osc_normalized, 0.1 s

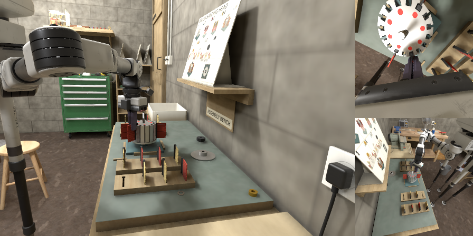R 597 63 136, 0 0 -100, 75 -66 0, 2. Base. Camera 632 -762 377, 17 96 -24, 99 -16 3

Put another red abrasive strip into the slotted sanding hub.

[-0.005, -0.001, -0.012, 0.000, 0.000, 0.000, 1.00, 0.000, 0.000, 0.000]
